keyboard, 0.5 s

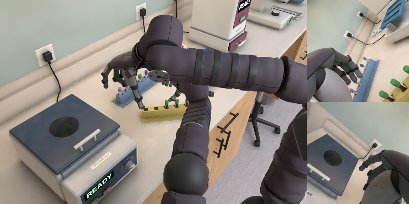R -78 510 622, -5 100 4, -79 -6 61, 82, tips 15 -25 137, 15 110 141, 6 35 80, -9 32 70, -23 32 63. L 78 712 892, -33 89 33, 4 36 -93, 53, tips 15 -8 140, 21 -76 141, 4 -76 140, -12 -77 136, -27 -79 121. Camera 868, 1 65 76, 100 -1 0

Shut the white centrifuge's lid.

R> x1 L> r3 s3
